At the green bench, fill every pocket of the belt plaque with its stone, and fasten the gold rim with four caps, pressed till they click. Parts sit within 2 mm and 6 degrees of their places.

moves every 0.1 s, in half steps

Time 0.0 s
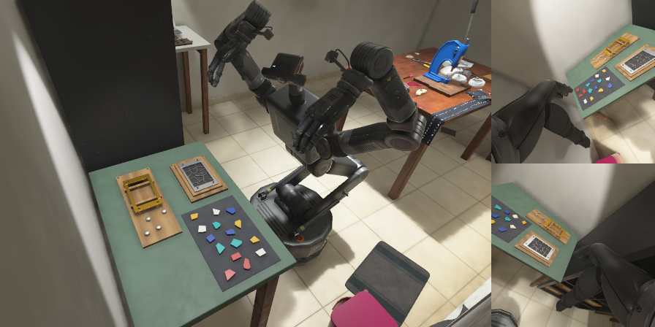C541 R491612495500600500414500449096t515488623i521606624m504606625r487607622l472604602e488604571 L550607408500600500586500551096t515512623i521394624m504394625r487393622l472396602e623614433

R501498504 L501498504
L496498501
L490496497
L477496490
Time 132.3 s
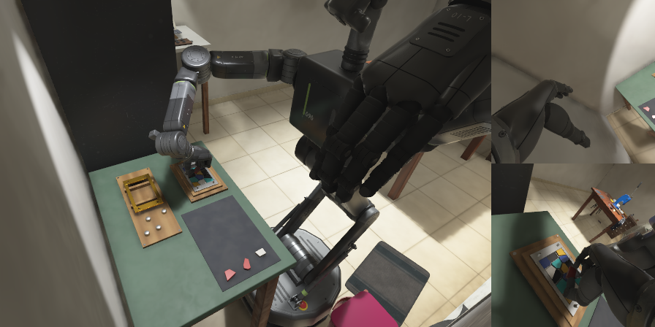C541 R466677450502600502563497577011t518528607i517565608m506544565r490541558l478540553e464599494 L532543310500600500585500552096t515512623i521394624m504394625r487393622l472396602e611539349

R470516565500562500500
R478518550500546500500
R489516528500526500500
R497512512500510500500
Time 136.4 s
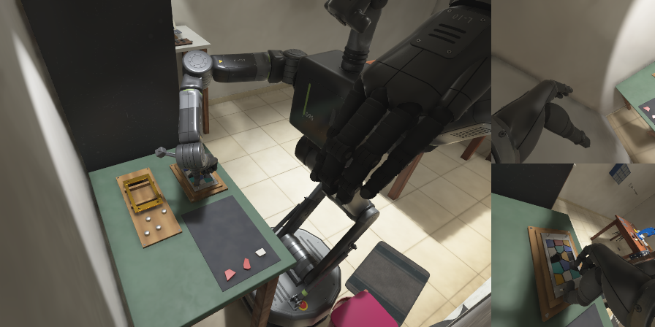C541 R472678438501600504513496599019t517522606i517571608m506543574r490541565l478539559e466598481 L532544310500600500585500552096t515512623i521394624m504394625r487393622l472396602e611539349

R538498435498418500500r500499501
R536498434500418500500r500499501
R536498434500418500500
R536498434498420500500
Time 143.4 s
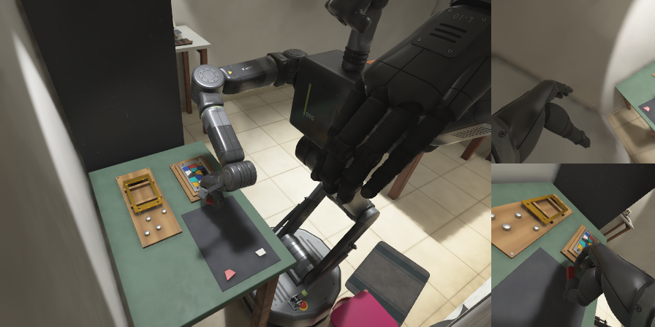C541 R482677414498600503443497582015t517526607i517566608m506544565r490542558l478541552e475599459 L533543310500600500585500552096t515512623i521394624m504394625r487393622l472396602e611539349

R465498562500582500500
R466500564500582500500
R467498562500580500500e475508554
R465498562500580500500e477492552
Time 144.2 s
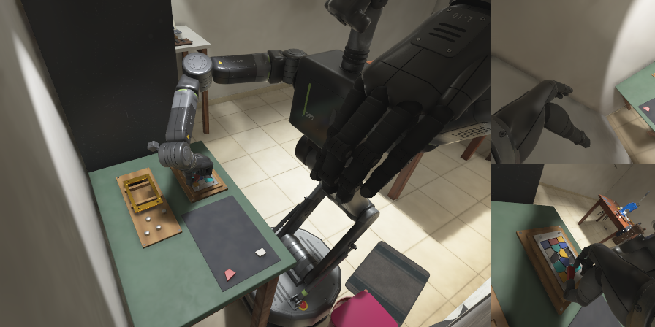C541 R467677438502600503553497584015t517526607i517566608m506544565r490542558l478541552e466600483 L532543310500600500585500552096t515512623i521394624m504394625r487393622l472396602e611539349

R471512555500568500500
R477516544500554500500
R487518528500536500500
R492514515500518500500
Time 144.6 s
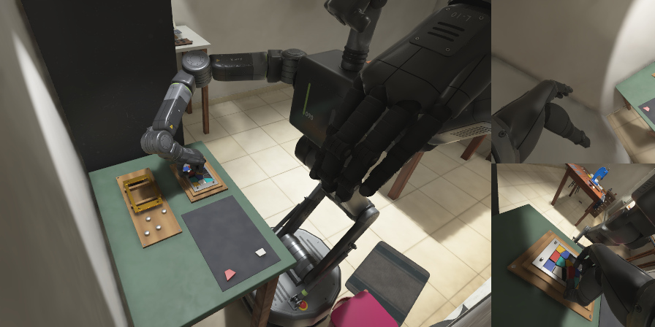C541 R462680447503600502582496556015t517526607i517566608m506544565r490542558l478541552e464603495 L532543310500600500585500552096t515512623i521394624m504394625r487393622l472396602e611539349

R499508506500506500500
hold
R501500502
hold
hold
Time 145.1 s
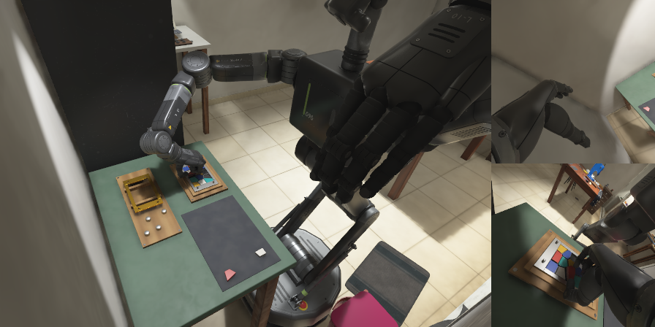C541 R462682448503600502584496554015t517526607i517566608m506544565r490542558l478541552e464604495 L532543310500600500585500552096t515512623i521394624m504394625r487393622l472396602e611539349

R500498500500498500500
R500500500500496500500
R501504502
R501506502
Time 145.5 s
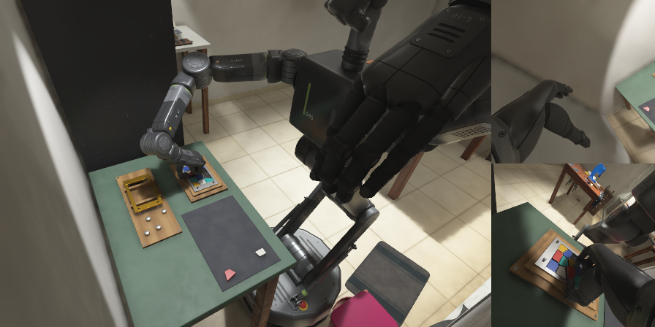C541 R462682448503600503583496556015t517526607i517566608m506544565r490542558l478541552e464604495 L532544310500600500585500552096t515512623i521394624m504394625r487393622l472396602e611539349

R501508502
R501508502
R501506502
R501504502
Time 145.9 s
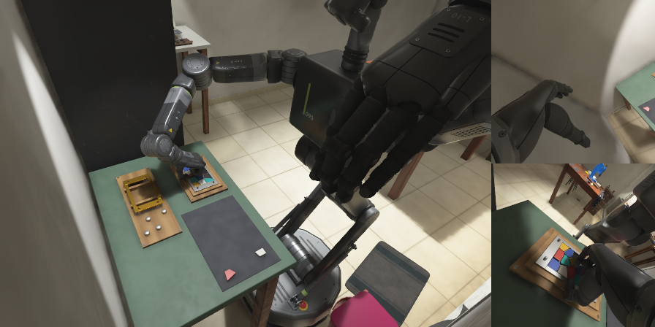C541 R462684448503600503583496556015t517526607i517566608m506544565r490542558l478541552e464605494 L532543310500600500585500552096t515512623i521394624m504394625r487393622l472396602e611539349

hold
hold
Rt500503498i501496499r500501499
Rt500501500i500499500r500501500
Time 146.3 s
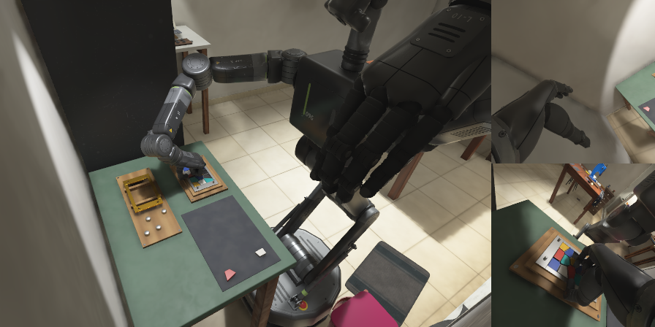C541 R462684448503600502583496556014t517526607i517567609m506544565r490542557l478541552e464605494 L532544310500600500585500552096t515512623i521394624m504394625r487393622l472396602e611539349

Rt500499500i500501500r500499500
Rt500498500r500499500
Rt500497500i500502499
hold
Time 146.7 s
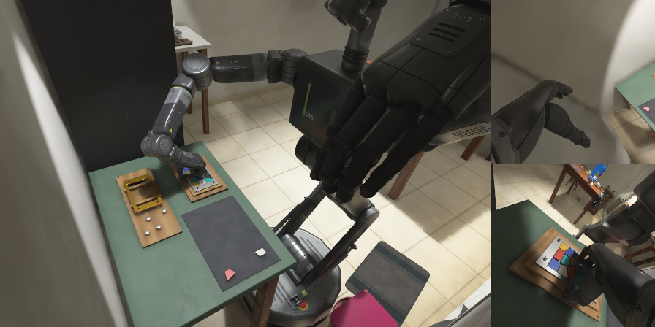C541 R462684448503600502583496556016t517525606i517568608m506544565r491541558l478541552e464605494 L532543310500600500585500552096t515512623i521394624m504394625r487393622l472396602e611539349

R500498502
R500492502t500498501i500501500
R500484500
R505476497500492500500t500500501m500499503r500500502l500500502
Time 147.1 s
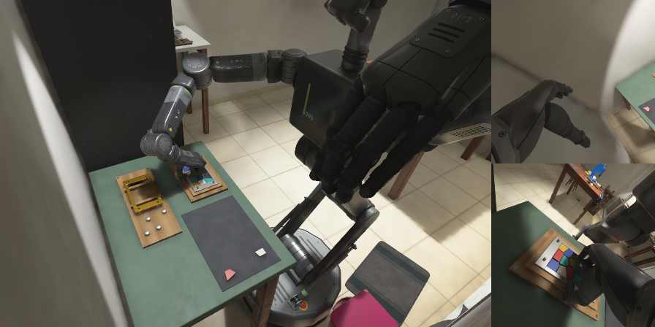C541 R462683448503600502583496556019t517523607i517569608m506544565r491541558l478541552e464605494 L532544310500600500585500552096t515512623i521394624m504394625r487393622l472396602e611539349

R510472492500480500500t500503500i500497500m500499510r500499509l501498507
R520474478498460500500t500502499i500498499m500499509r500499508
R528480468498442500500t500504498i501496498m500500504r499500504l501499503
R534488459500430502500t500502500i500499500m500501502r499500502l500500502
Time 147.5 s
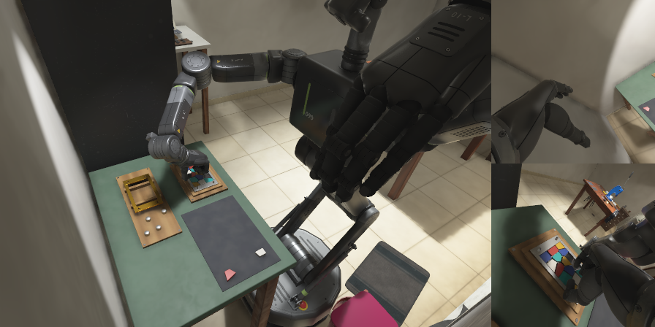C541 R466678442503600502561496579014t517526606i518566607m507543573r490540565l479539558e465602489 L532543310500600500585500552096t515512623i521394624m504394625r487393622l472396602e611539349

R537494455500424502500t500502500i500498500m500501500r499500500l500501500e513482427
R540496454500420500500i500500501m500500501r500500501l500500501
R539498456500418500500i500499500
R539498458500418500500i500501500
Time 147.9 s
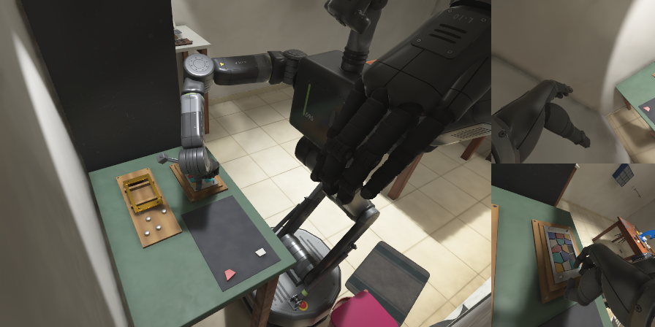C541 R474678433501600503509497600012t517527606i518566607m507543574r490540566l479539559e468599475 L533544310500600500585500552096t515512623i521394624m504394625r487393622l472396602e611540349

R537498457500420500500
R537498455500420500500
R537498455500420500500
R539498456500420500500
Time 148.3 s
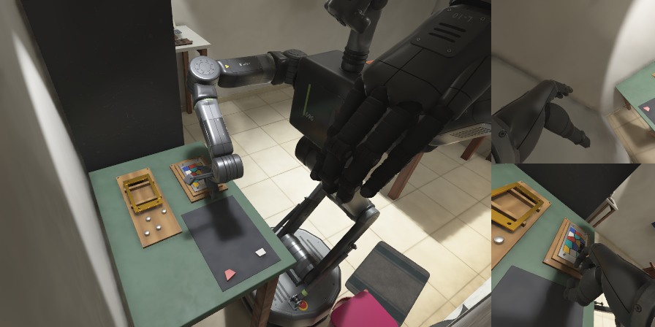C541 R480678424499600504459496591013t517527606i517567607m507543574r490540566l479539559e472596465 L532543310500600500585500552096t515512623i521394624m504394625r487393622l472396602e611539349

R537498457498422500500
R537498457498420500500
R537498457498420500500
R537498455500420500500
